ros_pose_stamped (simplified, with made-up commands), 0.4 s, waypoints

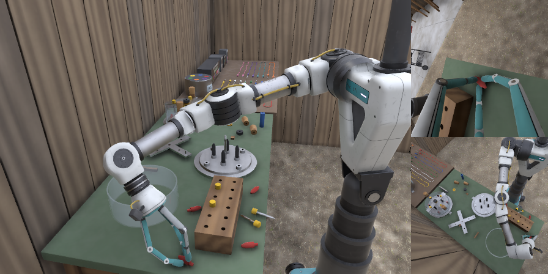R 539 200 16, -50 34 -80, 66 -45 -60, 13, tips 0 -12 198, 12 5 199, -13 6 199. Base. Camera 489 738 625, -2 -89 -45, -100 3 -2
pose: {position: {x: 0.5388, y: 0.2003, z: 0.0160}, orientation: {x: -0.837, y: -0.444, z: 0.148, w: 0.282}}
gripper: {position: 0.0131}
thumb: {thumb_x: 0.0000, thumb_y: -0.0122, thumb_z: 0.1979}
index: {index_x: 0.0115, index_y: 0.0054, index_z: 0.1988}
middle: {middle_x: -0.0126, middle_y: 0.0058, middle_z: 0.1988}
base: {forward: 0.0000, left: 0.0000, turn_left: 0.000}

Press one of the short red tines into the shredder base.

pose: {position: {x: 0.5341, y: 0.1914, z: 0.0839}, orientation: {x: -0.846, y: -0.446, z: 0.142, w: 0.256}}
gripper: {position: 0.0003}
thumb: {thumb_x: 0.0000, thumb_y: -0.0104, thumb_z: 0.1974}
index: {index_x: 0.0057, index_y: 0.0032, index_z: 0.1967}
middle: {middle_x: -0.0056, middle_y: 0.0038, middle_z: 0.1968}
base: {forward: 0.0000, left: -0.0001, turn_left: 0.000}
